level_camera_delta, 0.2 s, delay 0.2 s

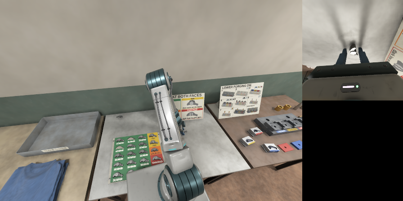R 259 769 455, 48 87 -8, 16 0 99, 36. Base. Camera 787, 0 68 73, 100 0 0

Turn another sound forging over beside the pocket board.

R499500501496500477500 B500500500
